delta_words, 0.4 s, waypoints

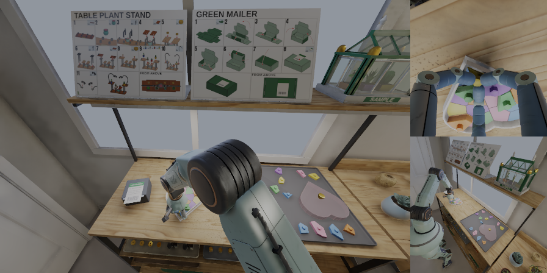R -126 701 337, 1 100 0, -62 0 79, 9, tips 0 -14 132, 10 6 132, -10 6 132. Base. Camera 722, 0 58 81, 100 0 0

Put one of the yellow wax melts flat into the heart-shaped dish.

R right 1 up 8 open 23t500489500i511506500m489506500 B500500500
